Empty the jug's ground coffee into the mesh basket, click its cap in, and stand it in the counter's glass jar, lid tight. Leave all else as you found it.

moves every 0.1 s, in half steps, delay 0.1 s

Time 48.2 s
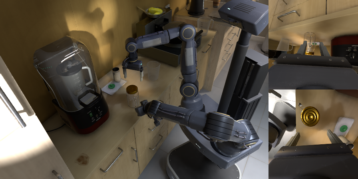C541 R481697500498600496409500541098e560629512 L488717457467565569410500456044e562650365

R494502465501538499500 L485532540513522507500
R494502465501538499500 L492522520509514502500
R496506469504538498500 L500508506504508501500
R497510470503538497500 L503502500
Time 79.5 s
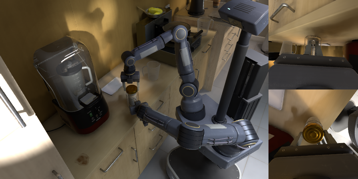C541 R477709488499600501599501483074e549632515 L481732476475558578405500470012e541673372

R501502499500612500500
R501502499499614501500
R503502500499612501500
R501502499500612500500
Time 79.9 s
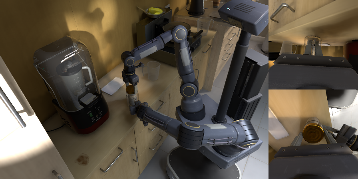C541 R477709488500600501553501415074e548632515 L481732476475558578405500470012e541672372

R501500499500614500500e495502506
R503500500500610500500
R503500500500610500500
R503500500501614501500
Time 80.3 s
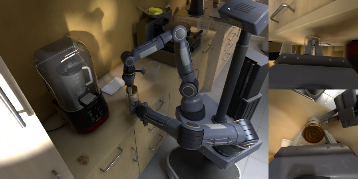C541 R477709488501600500474500404074e548632515 L481732476476558578405500470012e541672372

R503500500500610500500
R503500500500612500500
R503498500500612500500
R503498500500610500500
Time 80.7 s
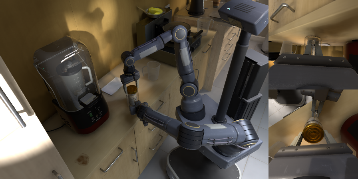C541 R477709488501600500410501456074e548631515 L481732476476558578405500470012e541672372

R503498500500610500500
R503498500500606500500
R503498500500600500500
R501498499500582500500
